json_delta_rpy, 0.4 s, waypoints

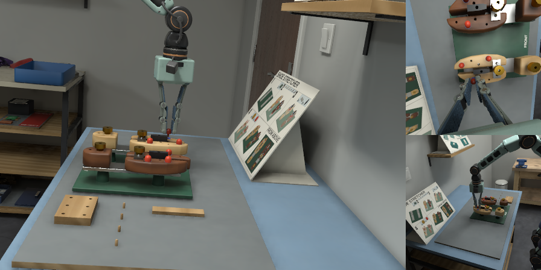R 573 208 926, 0 0 -100, -98 -18 0, 13. Base. Camera 546 -1031 1229, 9 96 -25, 99 -7 10

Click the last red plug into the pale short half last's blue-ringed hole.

{"arm": {"position": {"x": -0.6, "y": 3.0, "z": -6.4}, "grip": 0.00}, "base": {"forward": 0.0, "left": -0.1, "turn_left": 0.0}}
